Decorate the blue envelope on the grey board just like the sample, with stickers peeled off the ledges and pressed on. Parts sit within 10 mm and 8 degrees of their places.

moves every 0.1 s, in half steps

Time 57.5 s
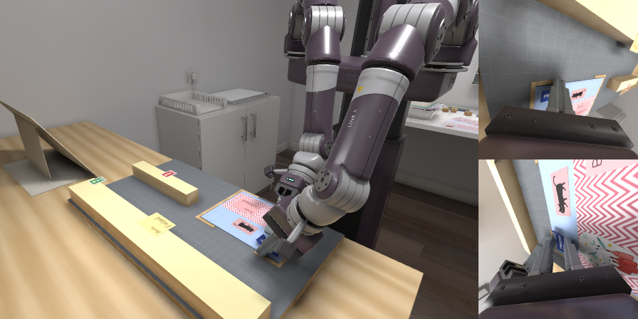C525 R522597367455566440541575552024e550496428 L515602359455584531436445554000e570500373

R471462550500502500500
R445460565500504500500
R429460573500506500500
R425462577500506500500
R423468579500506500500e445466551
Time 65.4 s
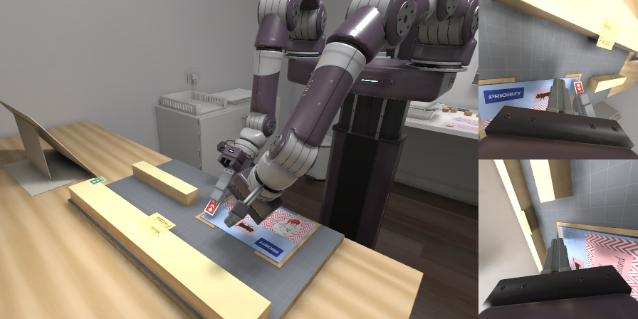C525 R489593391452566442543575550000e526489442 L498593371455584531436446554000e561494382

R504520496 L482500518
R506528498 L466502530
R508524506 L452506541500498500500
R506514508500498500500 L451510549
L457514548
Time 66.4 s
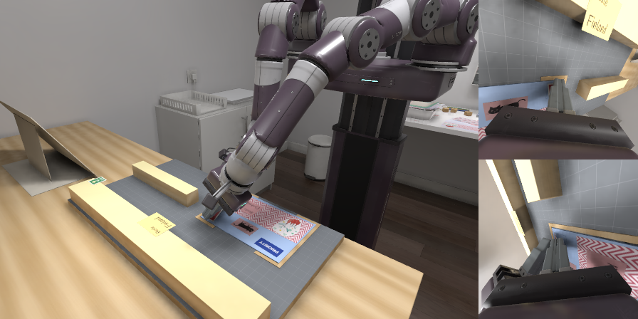C525 R490598391452565441542576550000e526495442 L484600386455584531435446554000e555504393

R502502504504500498508 L504516504
L504516502
R500496498
hold
hold
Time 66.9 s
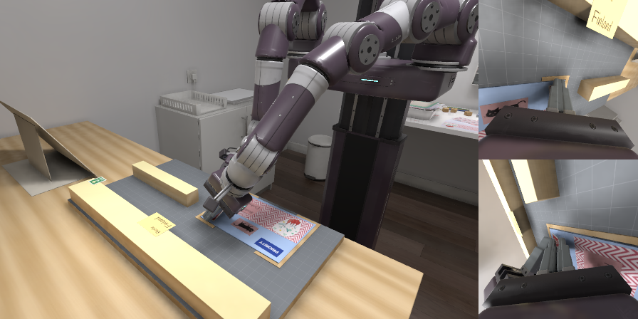C525 R490599392453567443543574551006e526495441 L485602386455584531436445554000e555506393

hold
hold
R506496506
R514494516
R518486524
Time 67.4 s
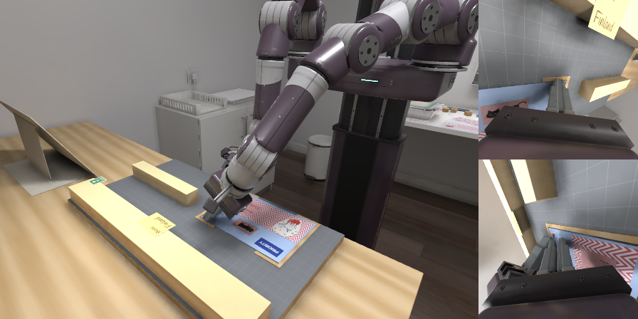C525 R492598394453567442543574551006e527494442 L485602386455584531436445554000e555507393

R518472526
R506446528
R494426532500500500540
R476416542500500500540
R463418552500500500540
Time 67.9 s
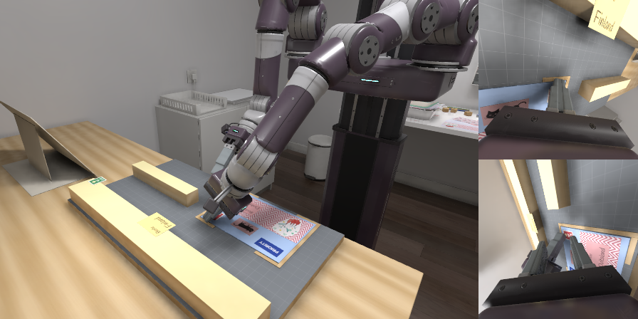C525 R490582403453567442543575551060e526479447 L485602386455584531436445554000e555507393

R451426563500502500524
R445436569
R441442569
R443444565 L502502502
R453452557 L504488498
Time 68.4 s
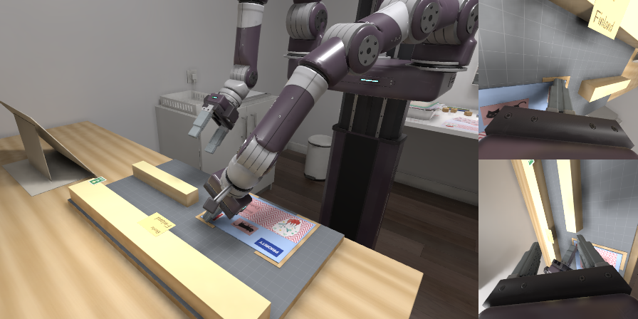C525 R477567418453567442543575551070e518462463 L485602386455584531436446554000e555507393

R461460548500502500500 L510472494500500500540
R472470536 L526452484500500500540
R482480524 L550442473500500500540
R494488512500500500500 L572440465500500500531
Re504500508 L586444461e518450480
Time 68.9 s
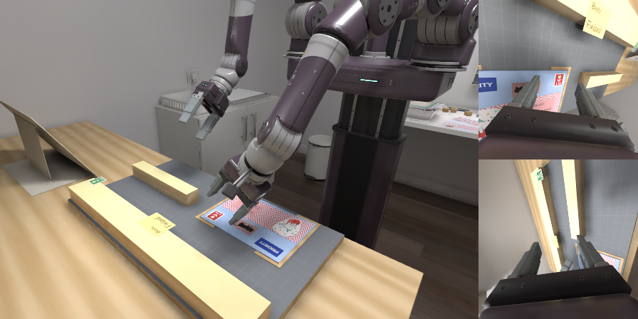C525 R470560427453567442543575551070e515456471 L496590380455584530435446554070e558490388

R502498500 L592446459
L596446461
L594446461
R502498502 L592450461
L588452461
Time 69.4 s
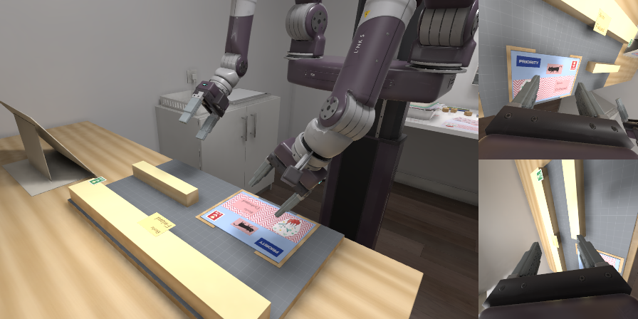C525 R470560427453567443543574551070e516457471 L519576370454584530435445554070e572473381

L586454463
L574460469
L562466473
L544474482
L530482488
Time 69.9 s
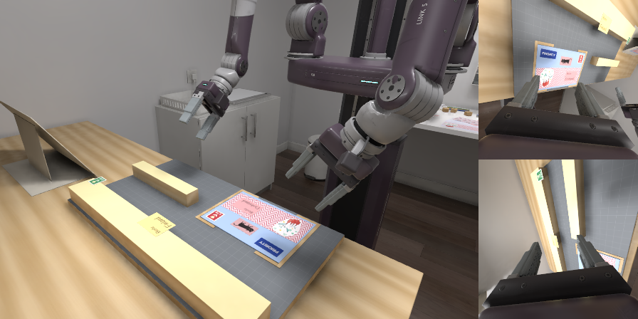C525 R470560427452567443543575551070e516457471 L535568362455584530435446554070e583462376

L516490496
hold
hold
Le492496486
hold
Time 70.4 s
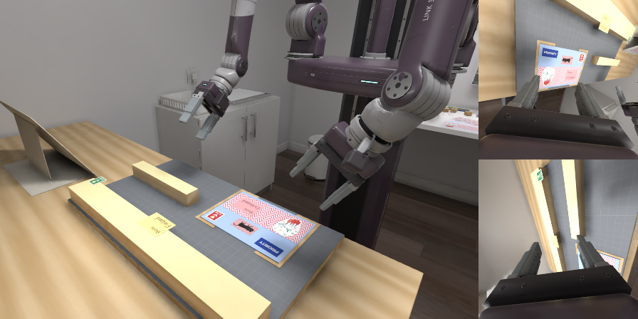C525 R470560427452567443543574551070e516457471 L536567362455584531435446554070e584461375

hold
hold
hold
hold
hold
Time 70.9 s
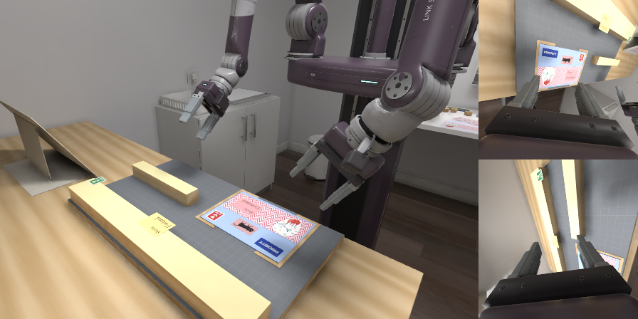C525 R470560427452567443543574551070e516457471 L536567362455584531435446554070e584461375

hold
hold
hold
hold
hold
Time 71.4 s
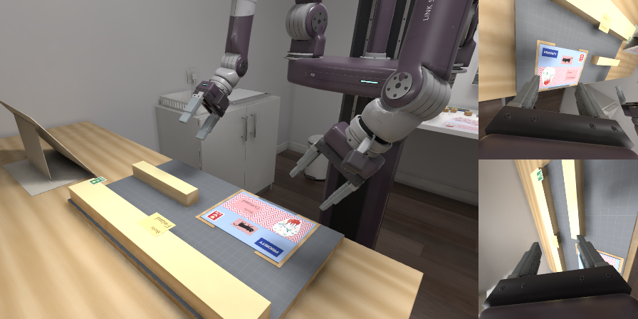C525 R470560427452567443543574551070e516457471 L536567362455584531435446554070e584461375

done
